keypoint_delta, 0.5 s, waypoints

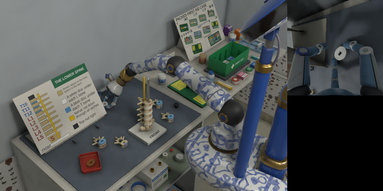R -234 1270 1595, -65 74 -17, 72 67 17, 52, tips 0 -33 146, 31 15 147, -31 16 147. Base. Camera 2102, 0 61 79, 100 1 0

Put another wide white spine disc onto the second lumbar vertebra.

R520491506535535496506496495t500509497i487495496m513495496 B500500500
